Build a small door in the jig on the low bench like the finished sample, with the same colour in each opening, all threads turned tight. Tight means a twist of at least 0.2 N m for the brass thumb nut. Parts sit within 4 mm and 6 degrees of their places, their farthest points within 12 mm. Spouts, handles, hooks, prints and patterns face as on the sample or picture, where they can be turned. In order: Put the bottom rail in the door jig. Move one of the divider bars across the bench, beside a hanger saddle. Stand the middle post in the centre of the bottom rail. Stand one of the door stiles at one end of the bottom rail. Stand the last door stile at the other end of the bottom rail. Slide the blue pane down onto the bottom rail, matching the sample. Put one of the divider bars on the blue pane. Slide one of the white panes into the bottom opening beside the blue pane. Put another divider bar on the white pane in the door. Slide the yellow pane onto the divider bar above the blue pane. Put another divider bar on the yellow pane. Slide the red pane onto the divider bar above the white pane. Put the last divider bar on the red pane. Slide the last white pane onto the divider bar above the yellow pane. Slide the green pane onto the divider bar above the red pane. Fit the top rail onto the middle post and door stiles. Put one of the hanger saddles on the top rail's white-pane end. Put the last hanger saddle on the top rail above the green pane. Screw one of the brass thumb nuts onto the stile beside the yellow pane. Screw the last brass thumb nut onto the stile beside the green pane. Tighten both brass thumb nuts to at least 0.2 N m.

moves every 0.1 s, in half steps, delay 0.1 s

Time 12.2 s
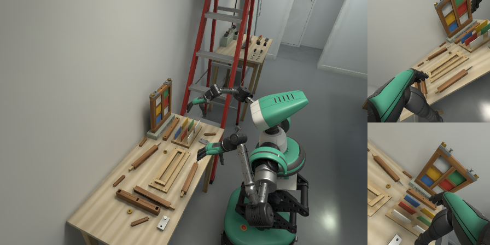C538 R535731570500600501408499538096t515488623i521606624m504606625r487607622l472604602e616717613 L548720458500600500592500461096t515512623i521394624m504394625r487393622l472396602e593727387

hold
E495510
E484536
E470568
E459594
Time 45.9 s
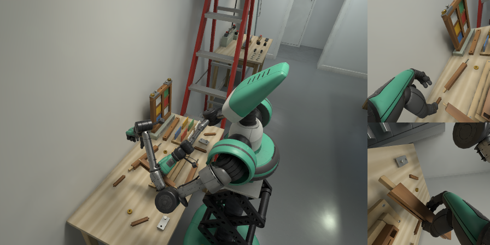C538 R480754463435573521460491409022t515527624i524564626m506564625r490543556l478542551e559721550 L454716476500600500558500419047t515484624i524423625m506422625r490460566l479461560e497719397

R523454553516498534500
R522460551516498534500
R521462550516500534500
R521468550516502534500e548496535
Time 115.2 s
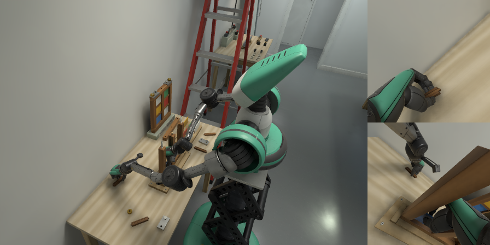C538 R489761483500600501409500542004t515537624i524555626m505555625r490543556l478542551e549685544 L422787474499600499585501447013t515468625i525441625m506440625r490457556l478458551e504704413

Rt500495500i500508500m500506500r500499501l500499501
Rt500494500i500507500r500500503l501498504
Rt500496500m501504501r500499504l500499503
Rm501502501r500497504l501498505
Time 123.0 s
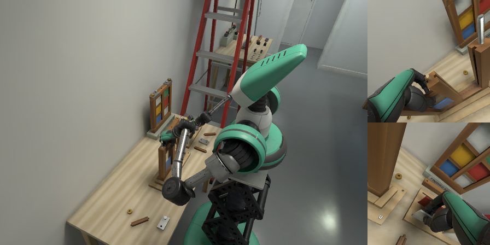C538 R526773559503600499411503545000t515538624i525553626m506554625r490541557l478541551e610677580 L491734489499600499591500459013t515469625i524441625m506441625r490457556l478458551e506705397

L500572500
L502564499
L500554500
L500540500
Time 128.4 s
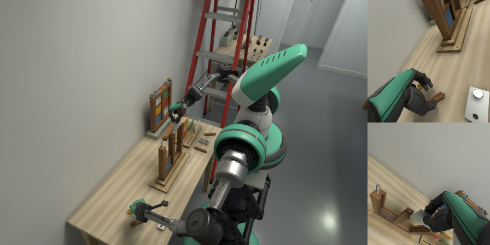C538 R501701508504600499409504541000t515539624i523553626m506554625r490543556l478542551e568657571 L464779411500600500542500409030t515476624i524431626m506431625r490460566l478461559e528683348

hold
hold
L501498502
hold
hold
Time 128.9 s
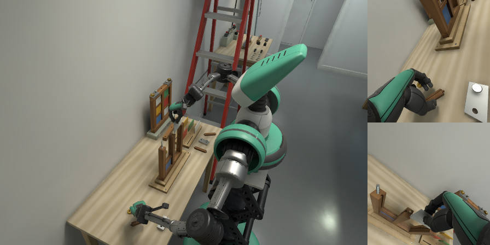C538 R501701508504600499409504541000t515539624i523553626m506554625r490543556l478542551e568657571 L464779411499600499542500409030t515476624i524431626m506431625r490460566l478461559e528683349

R503494505494500510500 L500516500
R503492512489502519500 L498532501500498500500e498524510
R504500509492502515500e531504519 L501536502
R502508504 L501530502t500498500i500504500m500502500
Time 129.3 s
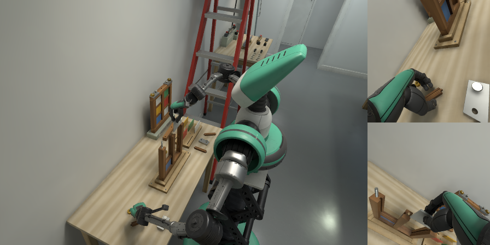C538 R501700510495600494409498541000t515539624i523553626m506554625r490543556l478542551e572658573 L464784411499600499542500409030t515476624i524431626m506431625r490460566l478461559e528686350

R500508500 L500518500t500495500i500506500m500505500
R500510500 Li500506500
R501508502502500499500 Lt500495500i500506500m500505500
Lt499495500i500507500m500505500
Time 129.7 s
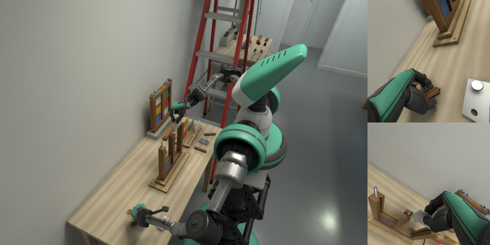C538 R502702510494600494409497541000t515539624i523553626m506554625r490543556l478542551e574659574 L464787411499600499542500409022t516473625i524436626m506435625r490460566l478461559e528689351

R497504499505500497500 Lt499495500i500507500m500505500
R496506495507500497500 L500504500t500495500i500507499m500505500
R497508493509500496500 Lt500498500i499503499m500501500
R497508495507500497500 Lt501490497i499505498m500503498r500500499l501500499
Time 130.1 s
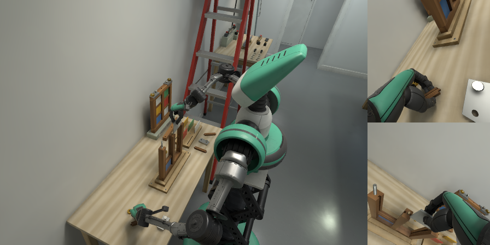C538 R501703509497600499409497541000t515539624i523553626m506554625r490543556l478542551e571658572 L464786411499600499542500409015t515470625i524441626m506440626r490460566l478461559e528689351

R497510495505500497500 Lt501483495i498508497m500506497r500500497l501500497
R497512495505500497500 Lt502478493i498512496m500509496
Lt502479493r500500497
Lt502479493i498512496m499509496r500500497l501500498
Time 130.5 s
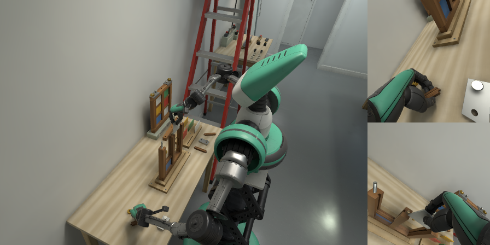C538 R501704509498600502409497541000t515539624i523553626m506554625r490543556l478542551e569658571 L464787411499600499542500409013t515469625i524441626m507440625r490460564l479461557e528689351

Ll501499498
Lr500500497l500499498
Lr500500497l500500498
hold
Lr500499497l500499498
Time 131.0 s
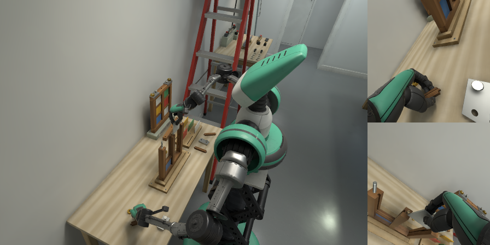C538 R501704509498600502409497541000t515539624i523553626m506554625r490543556l478542551e569658571 L464787411499600499542500409013t515469625i524442626m506440625r490460559l479460554e528689351

hold
hold
R501498497 Lt503479493r500499498l500499499
R501488497
R498484496504500498500
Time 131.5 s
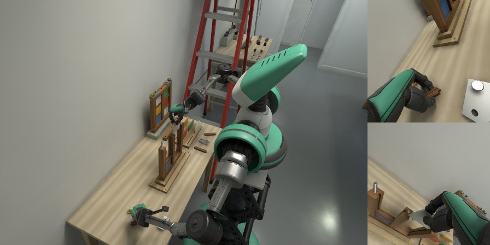C538 R501704509498600502409497541000t515539624i523553626m507554625r490543556l478542551e569658571 L464787411499600499542500409013t515469625i525442626m506440625r490458556l478458552e528689351

R497482495506500499500 Lr499499499l500500499
R499488494508498498500
R500492496508498498500
R498496496
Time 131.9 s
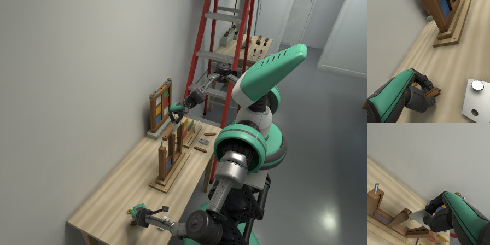C538 R501701508499600507408496540000t515539624i523553626m507554625r490543556l478542551e566656569 L464787411499600499542500409013t515469625i525442626m506440625r490458556l478458551e528689351

hold
hold
hold
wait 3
R502496504504506503500
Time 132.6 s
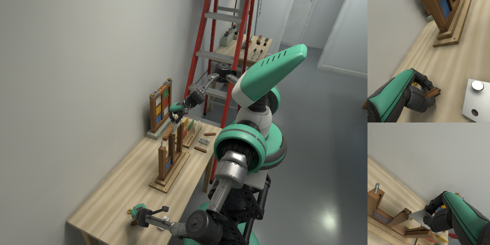C538 R501701508499600508408496540000t515539624i523553626m507554625r490543556l478542551e566656569 L464787411499600499542500409013t515469625i525442626m506440625r490458556l478458551e528689351

R503496507507510506500
R502502504506508504500
R500510500
R500512500
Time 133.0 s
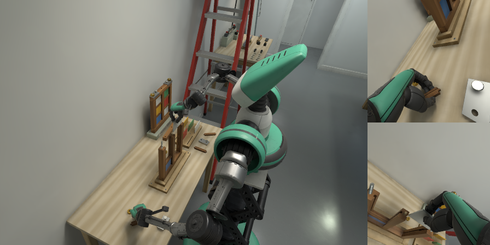C538 R501701509497599512411492545000t515539624i523553626m507554625r490543556l478542551e564656568 L464787411499600499542500409013t515469625i525442626m506440625r490458556l478458551e528689351

R499510503
R498506501
R499504498502500499500
R498504496505500497500
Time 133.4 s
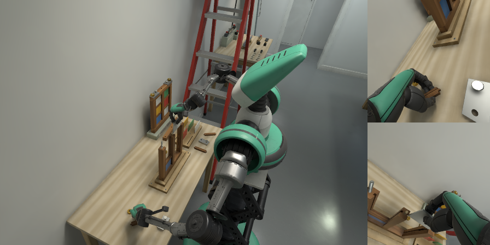C538 R501703509497599512411492545000t515539624i523553626m507554625r490543556l478542551e565657568 L464787411499600499542500409013t515469625i525442626m506440625r490458556l478458551e528689351

R497506495507500497500
R497508495509500496500
R497510495507500497500
R497508495505500497500
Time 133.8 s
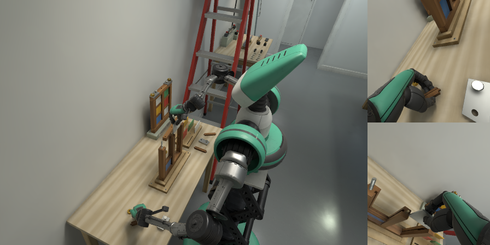C538 R501705508500598518411492544000t515539624i523553626m507554625r490543556l478542551e561657565 L464787411499600499542500409013t515469625i525442626m506440625r490458556l478458551e528689351

R498508496504500498500
Rt504519493i499491496m499491495
hold
hold
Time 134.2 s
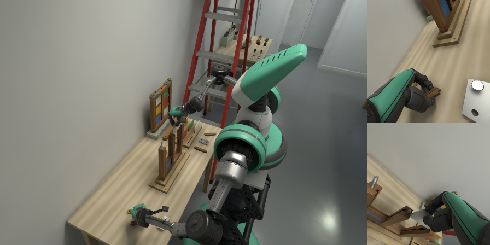C538 R501706508501598519411492544000t516539624i524553626m506554625r490543556l478542551e560657565 L464787411499600499542500409013t515469625i525442626m506440625r490458556l478458551e528689351

hold
hold
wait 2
R498514501493498499500
R499532503485498501500e523514520
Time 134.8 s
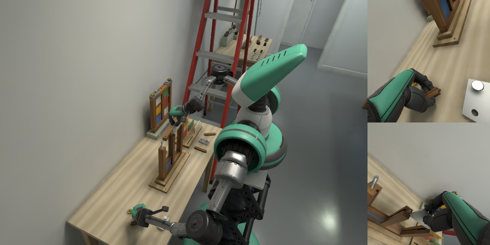C538 R501706508501598519411492544000t516539624i525553626m506554625r490543556l478542551e560657565 L464787411499600499542500409013t515469625i525442626m506440625r490458556l478458551e528689351

R501546506478496501500
R501556506476496500500 Lt504478492r500499500
R499566503482498500500
R498574501491500500500
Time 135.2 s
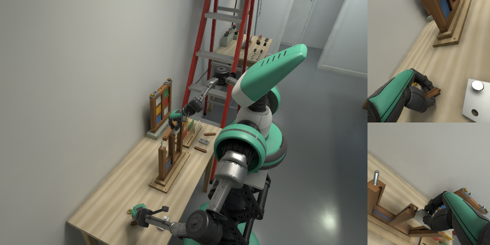C538 R501715509500600505409498542000t516539624i525553626m506554625r490543556l478542551e566662569 L464787411499600499542500409013t515469625i525442626m506440625r490457556l478458551e528689351

R499578498e504532500
R500578500498500501500e503530496
R500578500e502534495
R500580500e498536492
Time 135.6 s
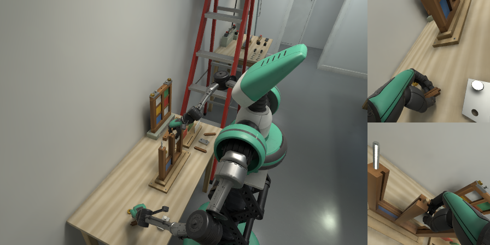C538 R501732509501600501409500542000t516539624i525553626m506554625r490543556l478542551e568670569 L464787411499600499542500409013t515468624i525442626m506440625r490457556l478458551e528689351

R500580500e498536490
R500576500e499536489
R498570501e499530489
R500564500
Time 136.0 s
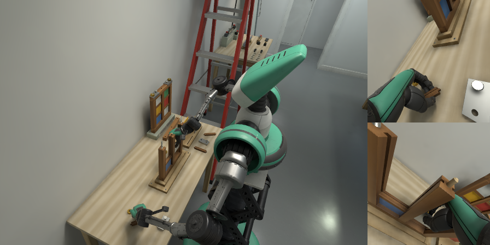C538 R501749509501600501409500542000t516539624i525553626m506554625r490543556l478542551e567678567 L464787411499600499542500409013t515469624i525442626m506440625r490457556l478458551e528689351

R500546500
R500530500t502515494i497493497m499494497
R500514500t501505498i499497499m500498499
Rt500499500i500501500m500501500
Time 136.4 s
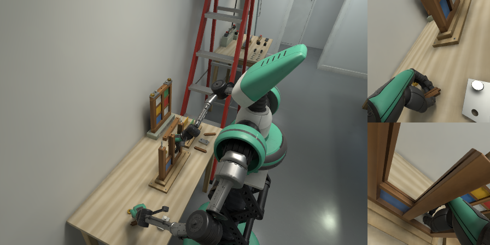C538 R501760509501600501409500542000t516539624i525554626m506554625r490543556l478542551e567682565 L464787411499600499542500409013t515468624i525442626m506440625r490457556l478458551e528689351

Rt500499500i501501500
Rt500498500i500502500m500502500
Rt500498500i500502500m500502500
Rt500494500i500507500m500506500r500499501l500499501
Ri500507500m500506500r500498504
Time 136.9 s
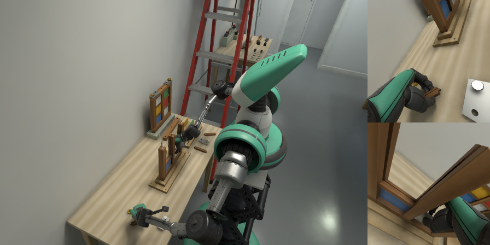C538 R501760509500600501409500542005t516536624i525556626m506556625r490543556l478542551e567683565 L464787411499600499542500409013t515468624i525442626m506440625r490457556l478458551e528689351

Ri499506500m500505500r500499504l501498505
Rt499499500i499502500r500499507l500499503
Rl501499506
Rr500499505
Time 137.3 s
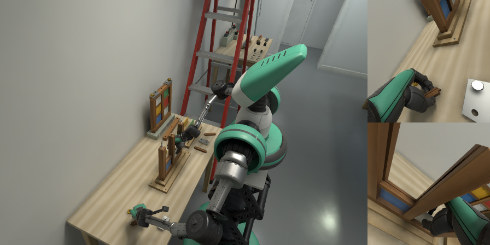C538 R501760509500600501409500542017t515531624i524563626m506562625r490541562l478540555e567683565 L464787411499600499542500409013t515468624i525442626m506440625r490457556l478458551e528689351

Rr500500502l501499504
Rr500500502
hold
R497496499 L502500499
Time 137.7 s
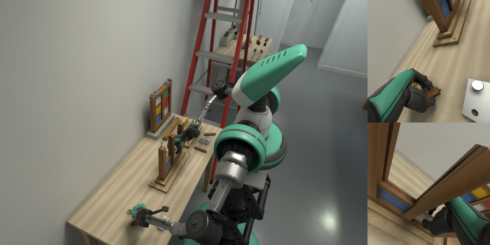C538 R501760509500600501409500542016t515531624i524563626m506562625r490540566l479539559e567683565 L464787411499600499542500409013t515468624i525442626m506440625r490457556l478458551e528689351

R497478499 L501480502499500498500
R500454500 L499456507i497513495
R502428499e502464514 L489434527500498496500
R503412501e501456515 L484424550501494493500
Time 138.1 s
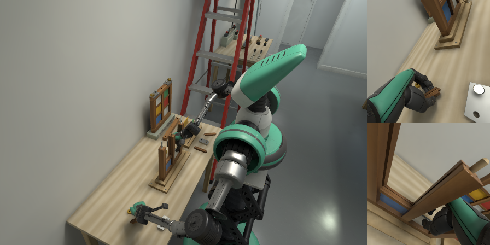C538 R501751509500600501409500542016t515531624i524563626m506562625r490540566l479539559e568679567 L463779414500600499543499410013t515468624i525441626m506440625r490457556l478458551e526684350

R500404500e501454515 L482418564501494493500
R500404500e502456513 L486420569501494493500
R499400498e501456511 L490418571499492494500
R498404501500498500500e502456508 L495418573501492493500
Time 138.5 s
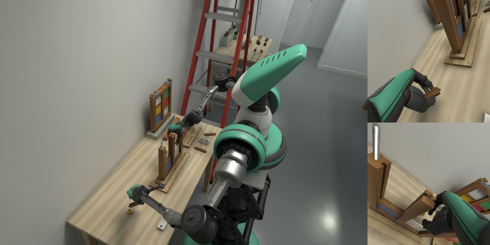C538 R501730509500600501409500542016t515531624i524563626m506562625r490540566l479539559e568669570 L460761428505600499548497412013t515468624i524441626m506440625r490457556l478458551e522681351

R492418517 L502420574501490493500
R485436538 L505420575502490495500
R473466564500498500500 L510424577500490496500
R465492585501498502500 L513426580500488496500
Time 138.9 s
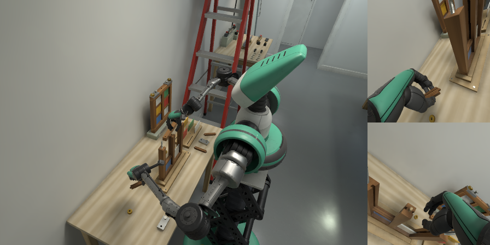C538 R498717514500600501409499541016t515531624i524563626m506562625r490540566l479539559e570663572 L461746442509600501553496415013t515468624i524441626m506440625r490457556l478458551e519684354

R471510598 L518428580501488497500
R483522599501498502500e556500524 L522428578501488497500
R494532596e557502522 L524430579501486497500
R504542593e558508519 L529432579502486499500
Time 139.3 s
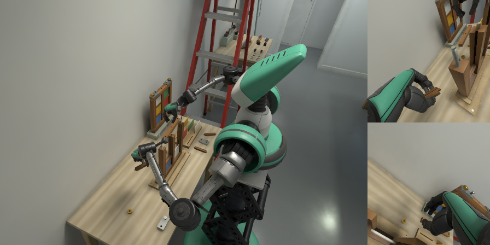C538 R493719535499600501408499540016t515531624i524563626m506562625r490540566l479539559e581663577 L465730460511599502561495421013t515468624i524441626m506440625r490457556l478458551e513689363

R515550588501500502500e559512516 L531434580502484499500
R524554584 L535438583500484500500
R530558578 L539440583500482500500
R534560577 L544442583500480500500
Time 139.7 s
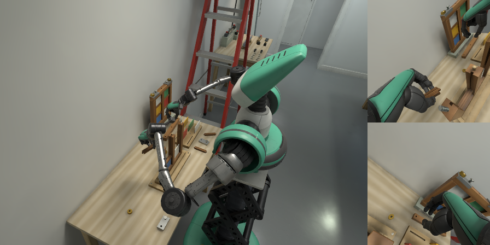C538 R497730554498600501408498540016t515531624i524563626m506562625r490540566l479539559e593665581 L472717478511599504570495429013t515468624i524441626m506440625r490457556l478458551e505694378

R537562573 L547448582498478501500
R540562570 L552454582499476503500
R542562571501500502500 L559460583497472504500
R542562571 L567470581495472504500
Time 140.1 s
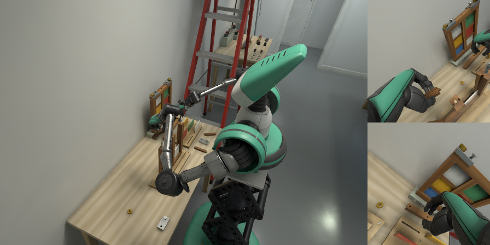C538 R506746571498600501408498539016t515531624i524563626m506562625r490540566l479539559e607668582 L484705498508600505583496445013t515468624i524441626m506440625r490457556l478458551e497695406

R543560573e529500500 L574486576494474507500
R541556573 L579504569494478507500
R533548575499502498500 L575526551493482508500e510486577
R529542575 L562542533493486508500e501476548
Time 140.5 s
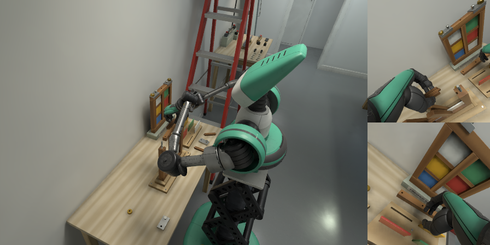C538 R514757585498600501408498539016t515531624i524563626m506562625r490540566l479539559e611669582 L498705512503600502591498459013t515468624i524441626m506440625r490457556l478458551e499694425

R518526562499502498500 L530544517496490506500e493476519
R511514546 L503536507e491482500
R503504525 L494522501e492490493
hold
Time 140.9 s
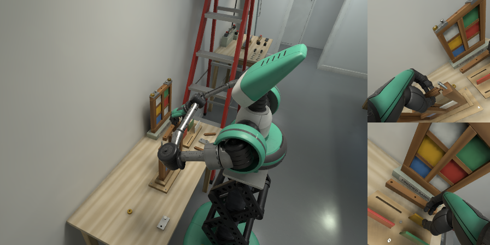C538 R518762598499600500409499541016t515531624i524563626m506562625r490540566l479539559e612669582 L503713515499600500594501465013t515468624i524441626m506440625r490457556l478458551e498689430

hold
hold
R500500500
hold
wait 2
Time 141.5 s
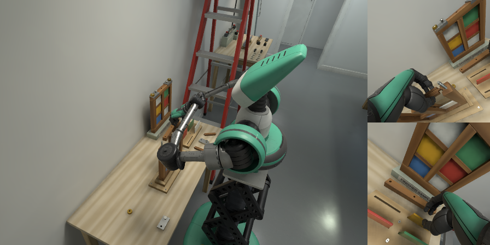C538 R518762598499600501409499541016t515531624i524563626m506562625r490540566l479539559e611669582 L503714515499600500593500464013t515468624i524441626m506440625r490457556l478458551e497689430

R500512500500502500500 L500500500499502498500t502479492
R502526499 Le495488498
R502534499 L500504500e492482497
R500536500499500498500 L500510500499500498500e494486496
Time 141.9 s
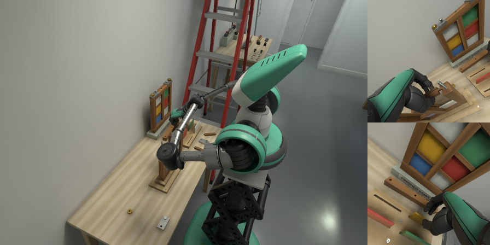C538 R518767598499600501409499541016t515531624i524563626m506562625r490540566l479539559e609671581 L503714515500600500593500464013t515468624i524442626m506440625r490457556l478458551e496687429

R499534498 L500514500e496496497
R499526498t500503500i500496500m500498500 L500514500
R502516499t500505500i500494500m500496500 L500516500
Ri500494499 L501516497
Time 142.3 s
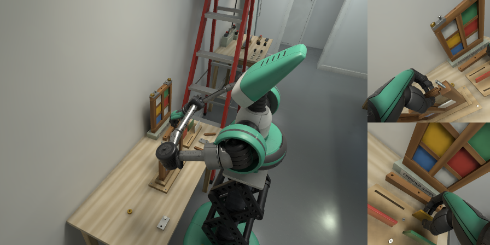C538 R518773598500600500409500541012t515533624i524560626m506561625r490540566l479539559e607674581 L503717515501600499593499464013t515468624i524442626m506440625r490457556l478458551e496687429

Rt500505500i500493499m500496500 L501510497
Rt500504500i500494500m500496500
Rt500504500m500496500
Rt500499500i499501500m500496500
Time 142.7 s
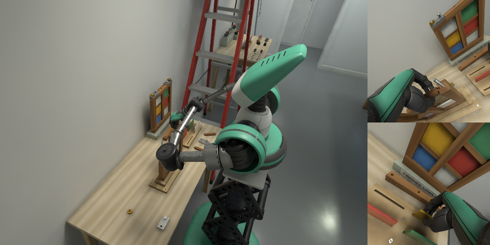C538 R518773598500600500409500541004t515537625i525554626m506556625r490540566l479539559e607674581 L503719515501600499593499464013t515468624i524442626m506440625r490457556l478458551e496688428

Rm500495500
R500500500t500503499i499497499m500500499
Rt501512496i499493498m500498498r500500499l500500499 L500500500
Rt502520493i498489497m499496497r500500497l500500497
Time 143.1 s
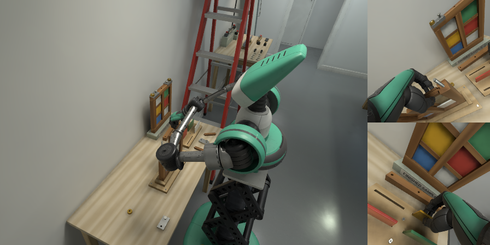C538 R518773598500600500409500541003t515536625i524554626m506554625r490540566l479539559e607674581 L503719515501600499593499464013t515468624i524442626m506440625r490457556l478458551e496688428

Rt502522492i497488496m499492496
Rr500500497
Ri497488495r500500497l501501497 L500502500
L500518500501504502500
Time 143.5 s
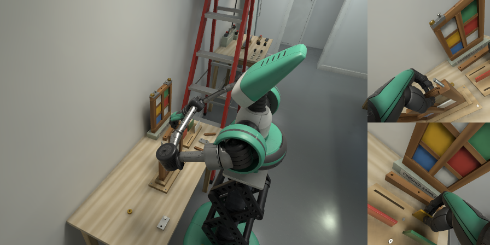C538 R518773598500600500409500541000t515539624i524553626m506554624r490540563l479539556e607674581 L503719515501600499593499464013t515468624i524442626m506440625r490457556l478458551e496688428

Rr500500497 L503538501501506502500
Rr500500497l500500498 L502554499501506502500
L500564500501506502500
Ri497488495r500501497l500500498 L500568500
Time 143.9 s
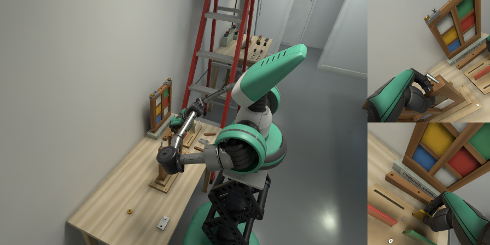C538 R518773598500600500409500542000t515539624i524553626m506554624r491540559l479540553e607674581 L503730515500600500591500459013t515469624i524442626m506441625r490457556l478458551e498692426

L500572500e509520491
L500574500
Rr499501499l500501499 L500572500
L500564500
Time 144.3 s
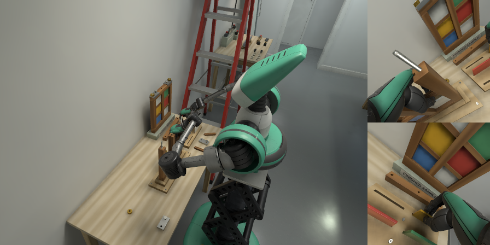C538 R518773598500600500409500542000t515539624i524553626m506554624r491541557l479540552e607674581 L503744515499600499591500459013t515469624i524442626m506441625r490457556l478458551e499696424

L500554500
Rr500501499l500501500 L500540500
L500526500t502484495i498510497m500506498
L500514500t501494499i499503499m500502499
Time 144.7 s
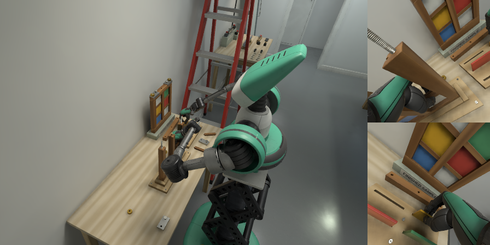C538 R518773598500600500409500542000t515539624i524553626m506554624r490542556l478541551e607674581 L503755515499600500591500459013t515469624i524441626m506441625r490457556l478458551e502701423

Lt500501500i500499500m500499500
Lt500501500i500499500m500499500
Ri496487494 Lt500501500i500498500m500498500
Lt500502500i500498500m500497500
